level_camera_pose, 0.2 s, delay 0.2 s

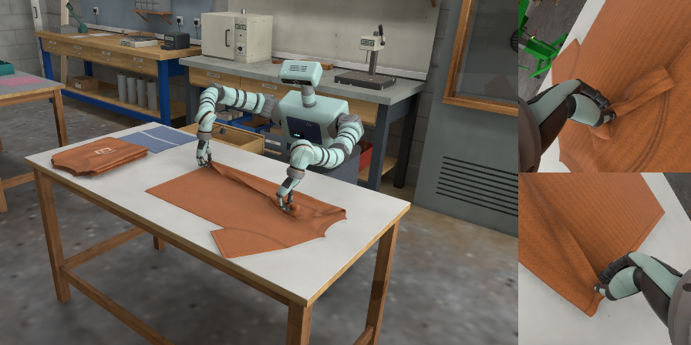R -196 749 1791, 30 88 38, -54 48 -69, 2, tips 14 33 104, 18 48 105, 4 48 105. L 126 745 1411, 24 95 17, 75 -30 59, 1, tips 14 -34 104, 18 -48 105, 4 -46 104. Base. Camera 1575, 1 40 92, 100 -3 0
R451687698530588538446548431002t500500500i500500500m500500500 L531686603524595517575470559001t500500500i500500500m500500500 B500500500

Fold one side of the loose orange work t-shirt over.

R451686698530588538446548431021t499488501i499510500m500510501 L531686603524595518575470559020t498513501i500491500m500489501
